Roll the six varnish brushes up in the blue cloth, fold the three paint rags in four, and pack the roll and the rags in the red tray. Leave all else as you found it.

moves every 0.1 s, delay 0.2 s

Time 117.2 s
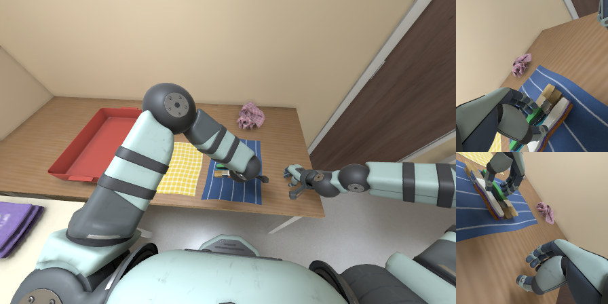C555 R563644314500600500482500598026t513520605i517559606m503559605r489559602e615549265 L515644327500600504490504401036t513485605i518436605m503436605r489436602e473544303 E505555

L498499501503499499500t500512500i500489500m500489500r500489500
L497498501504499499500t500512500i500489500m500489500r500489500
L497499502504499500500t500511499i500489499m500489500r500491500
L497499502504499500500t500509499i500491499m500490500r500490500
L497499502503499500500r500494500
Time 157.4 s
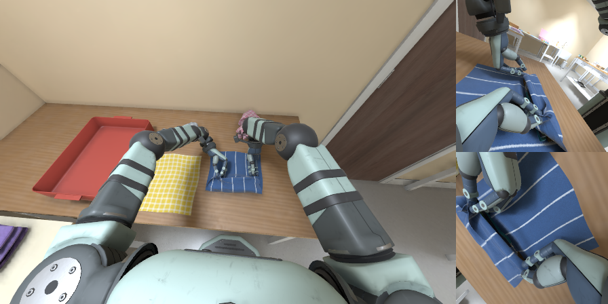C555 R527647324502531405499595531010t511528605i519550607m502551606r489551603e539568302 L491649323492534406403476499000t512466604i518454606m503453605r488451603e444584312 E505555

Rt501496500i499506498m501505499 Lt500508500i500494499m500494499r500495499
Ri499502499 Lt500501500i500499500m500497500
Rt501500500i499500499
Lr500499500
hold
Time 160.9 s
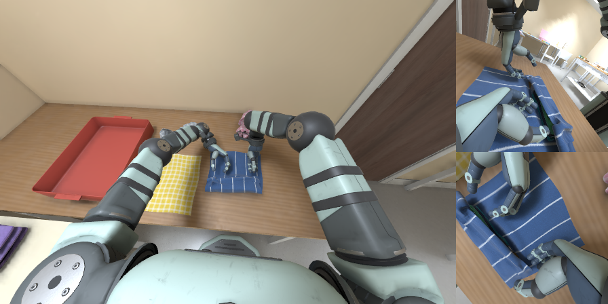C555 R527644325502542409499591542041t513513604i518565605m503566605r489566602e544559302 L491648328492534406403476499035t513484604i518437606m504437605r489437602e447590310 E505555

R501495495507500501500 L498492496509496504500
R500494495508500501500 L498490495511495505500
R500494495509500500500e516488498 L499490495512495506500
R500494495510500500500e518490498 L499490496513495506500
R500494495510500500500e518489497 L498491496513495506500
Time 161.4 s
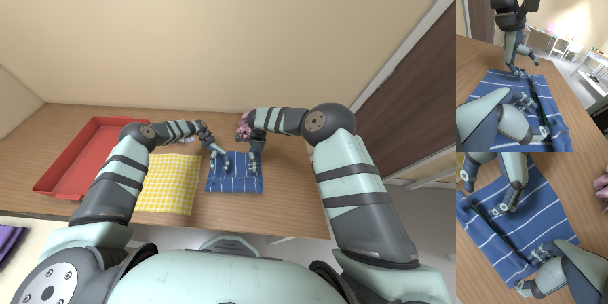C555 R527643324502551414499586551041t513513604i518565605m503566605r489566602e550553301 L491645327495546412405470490035t513484604i518437606m504437605r489437602e441577312 E505555

R500494495510500500500e516488496 L498491495513494506500
R500494495510500501500e516488495 L498491494514494507500
R500495494511500501500 L498492494514494507500
R501496494511500501500 L499493494515494507500
R500496494511500501500 L499494494515494507500
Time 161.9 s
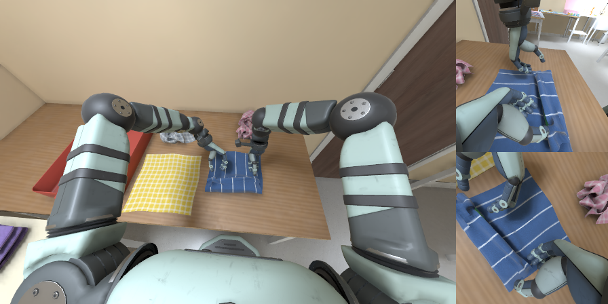C555 R527640323502567426498574567041t513513604i518565605m503566605r489566602e560546299 L489641326497567426412464471035t513484604i518437606m504437605r489437602e437554310 E505555

R500497495511500500500 L499495494514493507500
R500498495510500500500 L499497494512490508500
R500499494510500500500 L498499495511487508500
R500499495509500501500 L499499495510486507500
R500499495509499501500 L499499494508486507500
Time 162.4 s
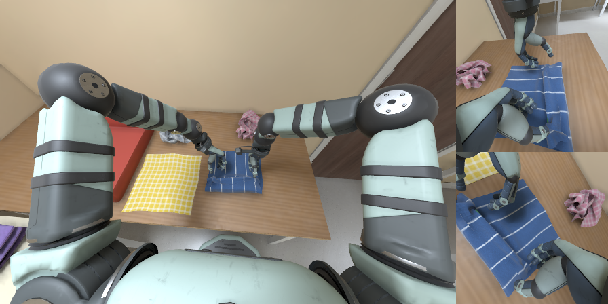C555 R527640321502581441498559581041t513513604i518565605m503566605r489566602e567541296 L488639324496583444423462448035t513484604i518437606m504437605r489437602e438537304 E505555

R500499495509499500500 L499499493508486507500
R500498495508500500500 L499499493508487507500
R500499495508499500500 L499498494508487506500
R500499495508499501500 L499499494508487506500e511492495
R500499496508500501500 L499499494507487506500
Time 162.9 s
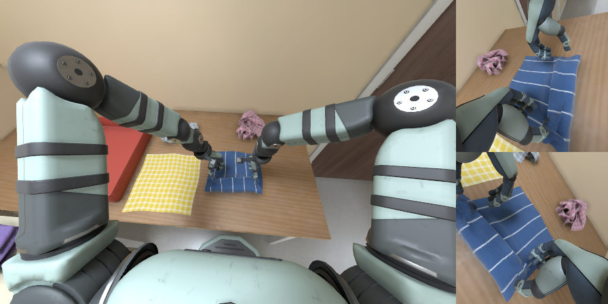C555 R527639319501589455496545589041t513513604i518565605m503566605r489566602e570538294 L487639321498591458445464425035t513484604i518437606m504437605r489437602e442528299 E505555

R500499496507500500500 L499499494507488506500
R500499496507499500500 L500499494507489506500
R499499496507499501500 L500499495506489505500
R500499496506500501500 L500499495505490505500
R500500497505500500500 L499500495505492504500
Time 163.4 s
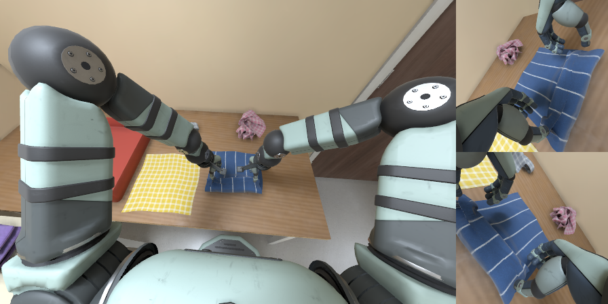C555 R527639318501595469494531595041t513513604i518565605m503566605r489566602e571536293 L487639319496595470469470410035t513484604i518437606m504437605r489437602e450523296 E505555

L499500497
hold
hold
R499499499
hold
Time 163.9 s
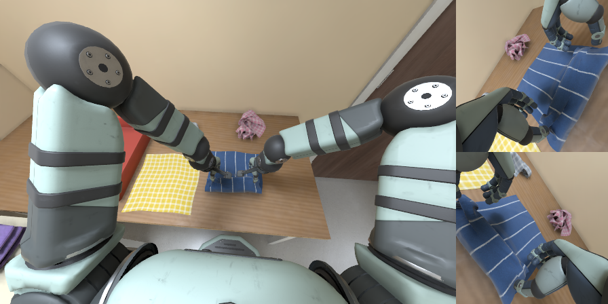C555 R526640317501597474494526596041t513513604i518565605m503566605r489566602e571535292 L487639318494597475478474406035t513484604i518437606m504437605r489437602e458522294 E505555

L500500499
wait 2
R499499496t500499500i500501500m500501500r501502500 L501499495500499500500t500501500i500499500m500499500r500499500
R498499492500499501500t500496500i500505500m500505500r501505500 L503499490500499499500t500505500i500495500m500496500r500495500
R498499490t500492500i500508500m500508500r500508500 L504498488t500508500i500492500m500492500r500492500
R498498490501499501500t500490500i500510500m500510500r500510500 L504498488500499498500t500511500i500490500m500490500r500490500
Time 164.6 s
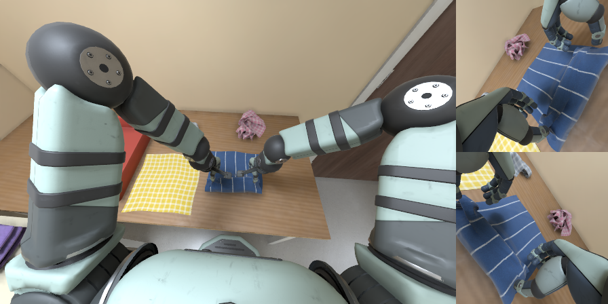C555 R526639317501597474494526596041t513512604i518566605m503566605r489566602e571535292 L487639317494597475479474406035t513484604i518437606m504437605r489436602e458522294 E505555

R497498490501499502500t500489500i500511500m500511500r500511500 L504499488t500511500i500489500m500489500r500489500
R497499490500499502500t500489500i500511500m501511500r500511500 L504499488500499498500t500512500i500489500m500489500r500489500
R497499491500498502500t500491500i500509500m501509500r500508500 L504499488500498498500t500511500i500490500m500489500r500489500
R497499491t500494500r500505500 L504499488t500508500i500492500m500492500r500492500
R498499490500499501500 L503499488501499499500
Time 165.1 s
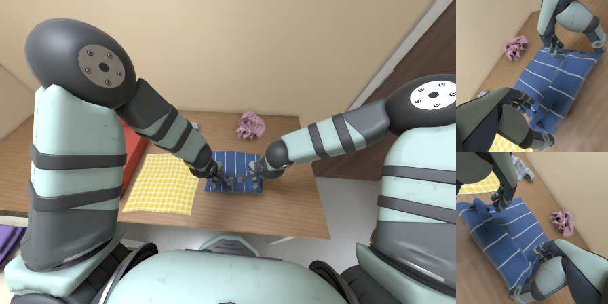C555 R525639312499597475491525596069t512499604i518581605m503580606r490581602e572535292 L489639311498597474480475405064t513499605i518422606m503422605r489422602e460521292 E505555

R498499490500499502500 L503499489501499498500
R497499492501498502500 L503499490500499497500
R498499493501498502500 L503499491500498498500
R498499494500499502500 L502499492500498498500
R499500494500499502500 L502499492500499498500
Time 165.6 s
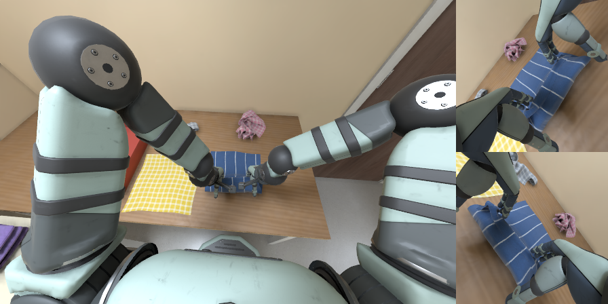C555 R523639308496597475488524596081t512493604i518586605m504586605r490586602e573534291 L491639306502597475481476405079t513507604i518415606m503415605r489414602e462520291 E505555

R498500495500499502500e507505500 L502499494500499498500
R499499496500498501500e507505500 L501500495500499498500
R499499497501498501500 L500500496500499498500
R499500497501499502500 L500500497500499498500
L500501498
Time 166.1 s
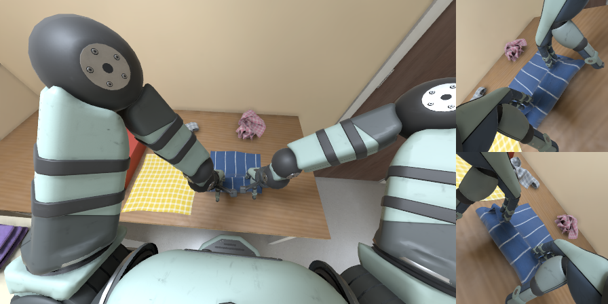C555 R523638305494597475484523596081t512493604i518586605m504586605r490586602e576535291 L493638303506597475483477404079t513507604i518416606m503415605r489414602e463520291 E505555

R500502499 L500502499
R500504500 L500504499
R500506499 L499505499
R499506499 L499506500501499500500
R499505499 L500506499
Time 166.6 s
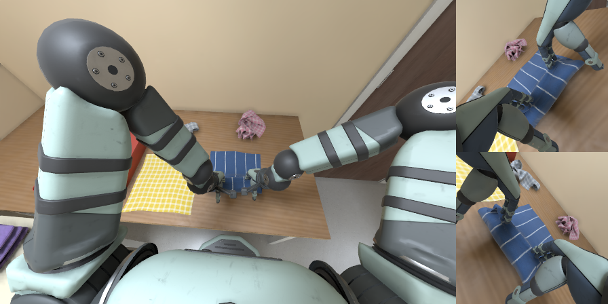C555 R523640305492597476483522596081t512493604i518586605m504586605r490586602e577537291 L493640302508597475483477404079t513507604i518416606m503415605r489414602e464521292 E505555

R500503499 L500503499500500500500
hold
hold
hold
hold
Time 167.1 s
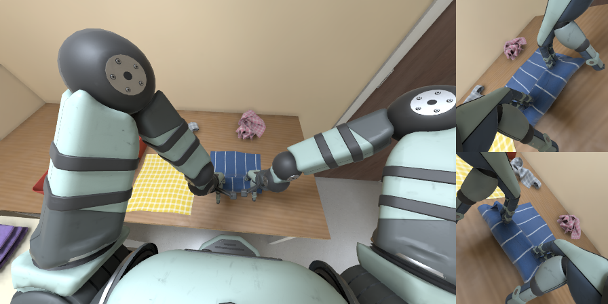C555 R523642305492597476483522596081t512493604i518586605m504586605r490586602e576539293 L493642302508597476484477404079t513507604i518416606m503415605r489414602e465523293 E505555

R499499499
R498499500
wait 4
L499500498
R499500499 L499501498
L500501499
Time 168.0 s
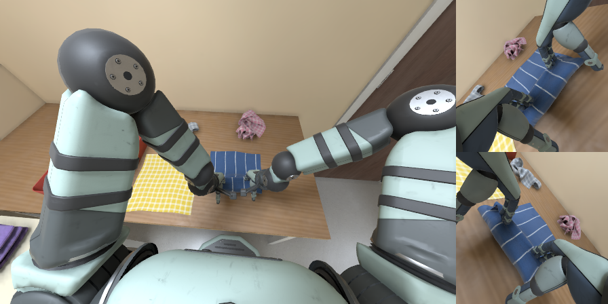C555 R522642305492597476483522596081t512493604i518586605m504586605r490586602e576539293 L493642302508597476484477404079t513507604i518416606m503415605r489414602e465523293 E505555

R499500499
R500500499 L500501499
R500501499
hold
hold
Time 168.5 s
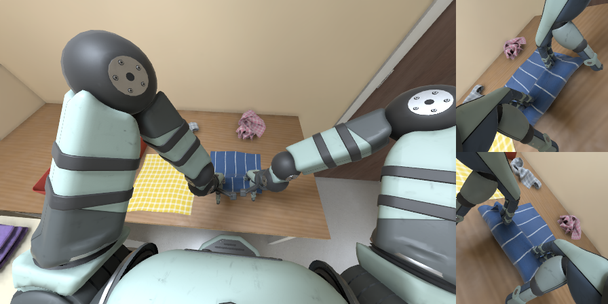C555 R522642305492597476483522596081t512493604i518586605m504586605r490586602e576539293 L493642302508597476484477404079t513507604i518416606m503415605r489414602e465524293 E505555

hold
L500500498
R499500498 L500501499
R500501499 L499502499
R500502499 L499502499
R499502499
